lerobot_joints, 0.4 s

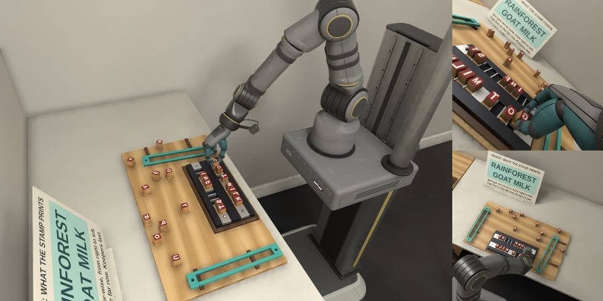R joints -14 17 -39 137 100 27 -111, 415 -84 59, -1 10 -99, 100 -2 -1, 6, tips 13 26 104, 13 51 105, 5 38 53. Torso joints 581. Base. Camera 732 646 754, -34 -70 -63, -92 40 5
{"j1.pos": -13.5, "j2.pos": 16.8, "j3.pos": -38.9, "j4.pos": 137.0, "j5.pos": 100.0, "j6.pos": 27.1, "j7.pos": -110.8, "grip.pos": 7, "thumb_x.pos": 12.7, "thumb_y.pos": 26.2, "thumb_z.pos": 104.0, "index_x.pos": 13.0, "index_y.pos": 51.3, "index_z.pos": 105.1, "middle_x.pos": 5.4, "middle_y.pos": 37.7, "middle_z.pos": 52.6, "t1.pos": 581.0, "forward.pos": 0.0, "left.pos": 0.0, "turn_left.pos": 0.0}

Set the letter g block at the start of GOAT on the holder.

{"j1.pos": -20.3, "j2.pos": 16.5, "j3.pos": -41.4, "j4.pos": 143.0, "j5.pos": 128.9, "j6.pos": 26.0, "j7.pos": -139.8, "grip.pos": 0, "thumb_x.pos": 12.6, "thumb_y.pos": 27.3, "thumb_z.pos": 103.5, "index_x.pos": 13.0, "index_y.pos": 50.0, "index_z.pos": 104.4, "middle_x.pos": 5.3, "middle_y.pos": 37.2, "middle_z.pos": 53.2, "t1.pos": 580.9, "forward.pos": 0.1, "left.pos": 0.1, "turn_left.pos": 0.0}
